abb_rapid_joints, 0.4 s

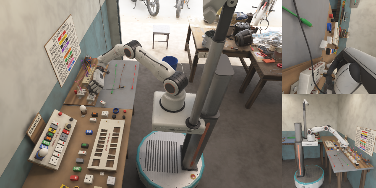R joints 35 68 62 -89 -109 12, 700 -165 67, 67 50 -56, -58 81 2, 0, tips 22 53 155, 26 76 158, 10 64 89, -14 61 79, -32 59 72. Torso joints 584. Base. Camera 186 869 1132, 7 -70 -71, -100 -9 0
MoveAbsJ [35.3,68.4,62.3,-89.2,-109.0,12.0], vmax, fine, tool0;
g_MoveTo 0.0;
Set_thumb [22.4,52.7,155.4];
Set_index [26.0,76.2,158.3];
Set_middle [9.5,63.7,89.3];
Set_ring [-14.5,61.4,79.2];
Set_little [-31.5,59.5,72.2];
Set_torso [583.7];
Set_base [0.0,0.0,0.0];

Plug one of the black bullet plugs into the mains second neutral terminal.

MoveAbsJ [35.6,69.4,61.6,-89.4,-109.0,11.7], vmax, fine, tool0;
Set_thumb [29.4,83.8,136.4];
Set_index [33.0,46.3,136.3];
Set_middle [9.5,63.7,89.4];
Set_ring [-14.4,61.2,78.9];
Set_little [-30.9,59.5,72.4];
